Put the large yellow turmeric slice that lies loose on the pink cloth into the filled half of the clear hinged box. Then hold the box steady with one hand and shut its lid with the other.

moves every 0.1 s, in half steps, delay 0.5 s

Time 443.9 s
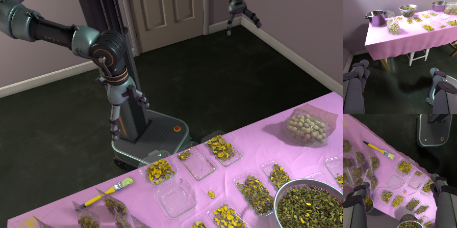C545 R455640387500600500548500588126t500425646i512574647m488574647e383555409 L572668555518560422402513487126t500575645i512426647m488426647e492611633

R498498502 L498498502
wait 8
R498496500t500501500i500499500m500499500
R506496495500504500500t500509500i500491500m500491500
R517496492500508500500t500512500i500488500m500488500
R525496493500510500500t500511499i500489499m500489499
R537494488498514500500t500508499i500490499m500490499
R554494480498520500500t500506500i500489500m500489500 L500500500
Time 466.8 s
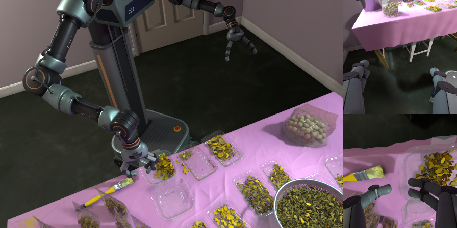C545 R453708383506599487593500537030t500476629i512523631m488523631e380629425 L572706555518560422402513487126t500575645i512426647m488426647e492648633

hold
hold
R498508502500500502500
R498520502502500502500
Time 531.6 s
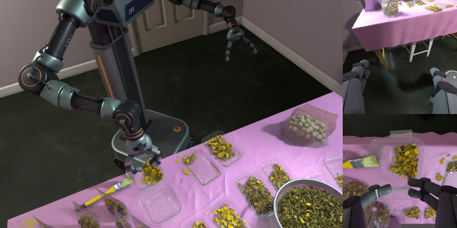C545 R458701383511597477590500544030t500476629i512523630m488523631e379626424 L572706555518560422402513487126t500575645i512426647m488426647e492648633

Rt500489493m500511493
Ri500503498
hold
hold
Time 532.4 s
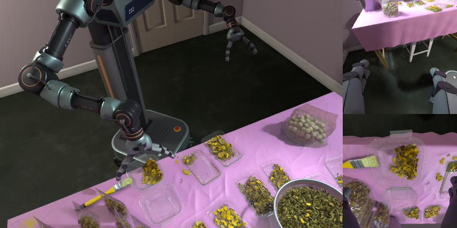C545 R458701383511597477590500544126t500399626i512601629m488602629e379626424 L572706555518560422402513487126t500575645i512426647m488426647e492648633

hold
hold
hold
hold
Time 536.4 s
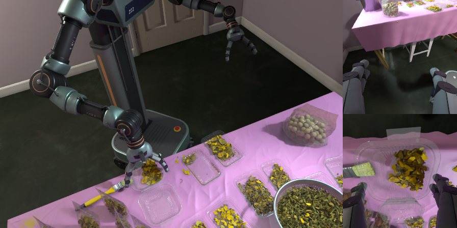C545 R457711383511597477590500543126t500421644i512577645m488573646e381635430 L572706555518560422402513487126t500575645i512426647m488426647e492648633

hold
hold
hold
hold
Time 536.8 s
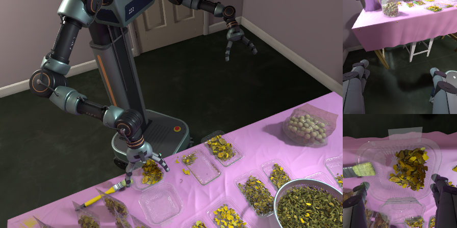C545 R457711383511597477590500543126t500425645i512574646m488574646e381635430 L572706555518560422402513487126t500575645i512426647m488426647e492648633

R500494500 L499492490496500500500t500495500i500505500m500505500
R500484500 L497484476490500499500
R498466500 L498478462484500500500t500495500i500505500m500505500
R500452504 L499472452480502500500t500499500i500501500m500501500
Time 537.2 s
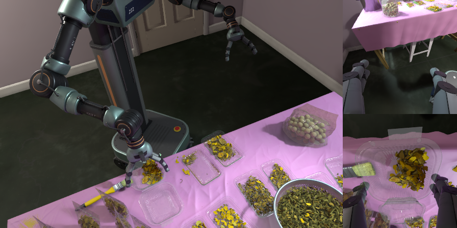C545 R457711383511597477590500543126t500425645i512574646m488573646e381635430 L572706555518560422402513487126t500575645i512426647m488426647e492648633

R517446510 L498468446478502500500t500491503i500507502m500507502
R538446520500502500500 L498470446478500500500t500499500i500501500m500501500
R562454532500506500500 L500470446478500500500t500492502i500507502m500507502
R579460540500508500500 L498470448478502500500t500503498i500498499m500498499
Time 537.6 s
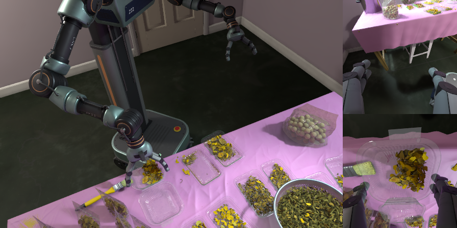C545 R457710383511597477590500543126t500425645i512574646m488573646e381634429 L572704553518558420402512487124t500571646i512430647m488430647e492649632

R587462545500506500500 L498470448478502500500t500494501i500505501m500505501
R589462545500506500500 L498470446476500501500t500504498i500497498m500497498
R587464545500508500500 L498470446478500500500i500497499m500497499
R589464547500508500500 L498470446478500500500
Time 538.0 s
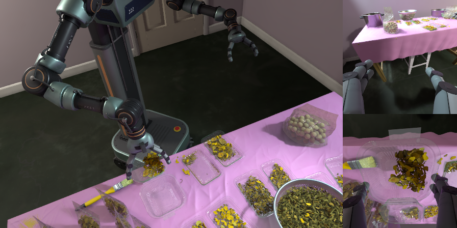C545 R461699385511597477590500543126t500425645i512574646m488573646e381630425 L572698541517544412402510486113t500565647i512435648m488435648e492653625

R587464545500508500500 L498468446478502500500
R587460545498508500500 L498470446478502500500
R585460543498506498500 L498470448478500500500
R585458543500506498500 L498470446478500500500
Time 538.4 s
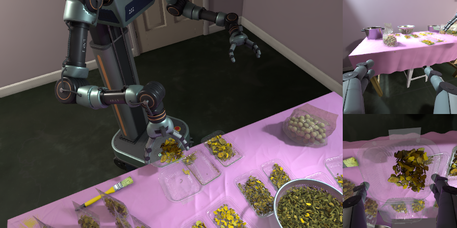C545 R479691393509597476593500538126t500425645i512574646m488573646e400649435 L572691529516529406401507485109t500563647i512437648m488437648e492658617

R583458541500506500500 L498470446478502500500
R583456541500506500500 L498470444478502500500
R583454541500508500500 L496470446478500500500
R581452542500508498500 L496468446478500500500
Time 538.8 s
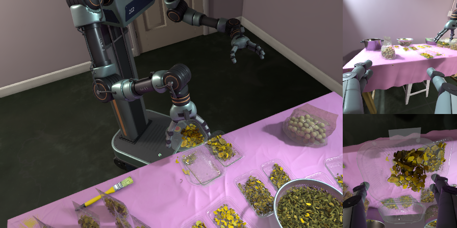C545 R499684403508597476595501532126t500425645i512574646m488573646e428658449 L572685516515513402401504485117t500568645i512433647m488433647e492661606

R579450542500506498500 L498470446478500500500
R581448542500506498500 L498468442478502500500
R579448540500506500500 L498470444480502500500
R581446540500506500500 L498468444478500500500
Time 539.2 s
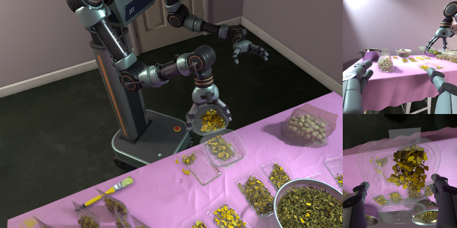C545 R518675412507597475596500528126t500425645i512574646m488573646e452655460 L572678504515497401401501485117t500568645i512433647m488433647e493663595

R579446540500506498500 L496470446478500502500
R577446540500506498500 L496470446480502500500
R579444542500508498500 L496468442478502500500
R576448538500506498500 L498470446478500500500
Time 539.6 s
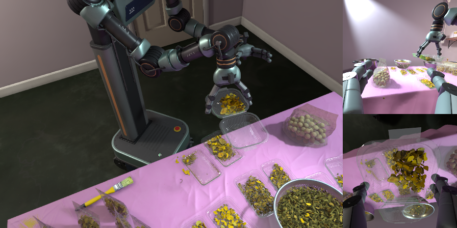C545 R536664421506597475597500522126t500425645i512574646m488573646e469645468 L572671492514480403401498486117t500568645i512433647m488433647e494663583

R568452535500504498500 L499474452482500500500
R557458530500504498500 L498476460486500499500
R549464527500504498500 L496478464486500501500
R534472519 L495484474490500501500
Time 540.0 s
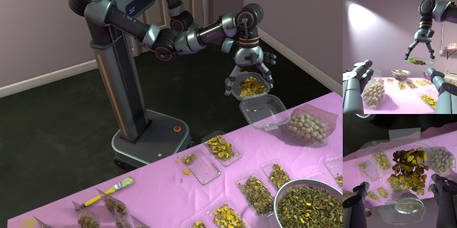C545 R554653430504597475598500518126t500425645i512574646m488573646e483629471 L572665479514465407401495487117t500568645i512433647m488433647e497661571

R522482514502502500500 L496488482494500501500
R507490507
hold
R494500501500500498500
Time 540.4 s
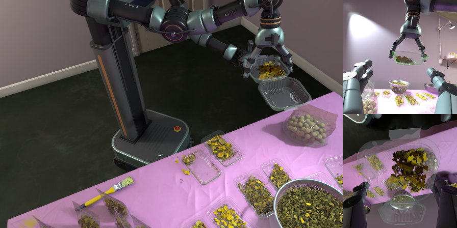C545 R570643438503597474599500513126t500425645i512574646m488573646e493609471 L572659469514452413401493488117t500568645i512433647m488433647e502656560

L498496500
R494498501
hold
Ri500493503m500490504
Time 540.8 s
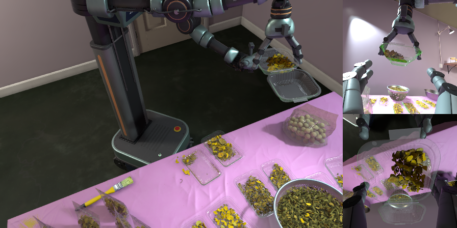C545 R576639441502597474599500511126t500425645i512574646m488573646e496592469 L571657464514447416401492488117t500568645i512433647m488433647e505653556

L494496503
hold
hold
hold
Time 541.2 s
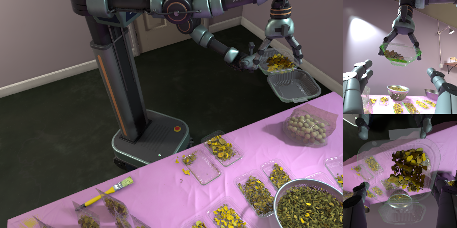C545 R576639440503597474599500511126t500425645i512574646m488573646e496594470 L572657464514447416401492488117t500568645i512433647m488433647e505653556

L498496500
hold
hold
hold
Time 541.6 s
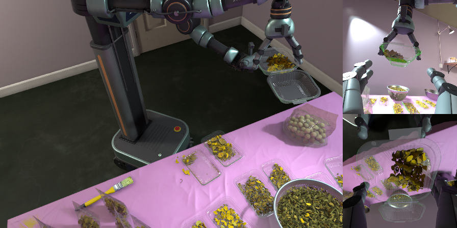C545 R576639440503597474599500511126t500425645i512575646m488574646e496594469 L571657465514447416401492488117t500568645i512433647m488433647e504653556

hold
hold
hold
hold
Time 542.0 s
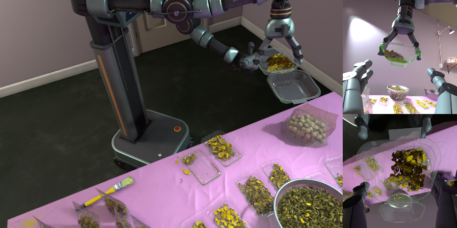C545 R576639440503597474599500511126t500425645i512575646m488574646e496594469 L571656464514447416401492488117t500568645i512433647m488433647e504653556

hold
hold
hold
hold
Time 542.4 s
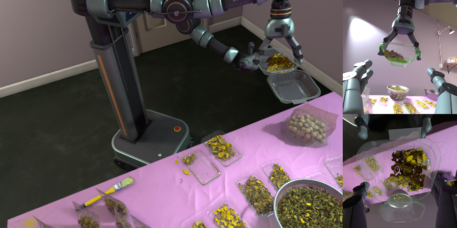C545 R576639440503597474599500511126t500425645i512575646m488574646e496594469 L571656464514447416401492488117t500568645i512433647m488433647e504653556

hold
hold
hold
hold
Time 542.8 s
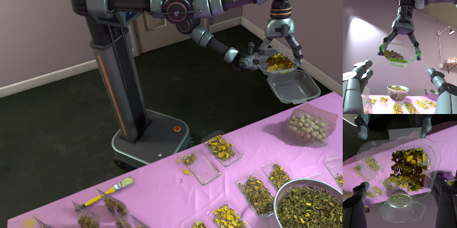C545 R576639440503597474599500511126t500425645i512575646m488574646e496594469 L571656464514447416401492488117t500568645i512433647m488433647e504653556

hold
hold
hold
hold
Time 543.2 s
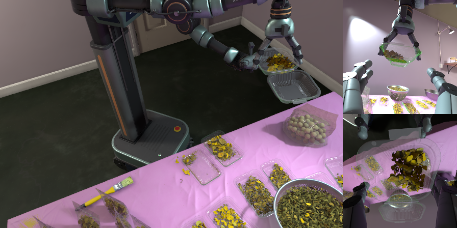C545 R576639440503597474599500511126t500425645i512575646m488574646e496594469 L571656464514447416401492488117t500568645i512433647m488433647e504653556

hold
hold
hold
hold
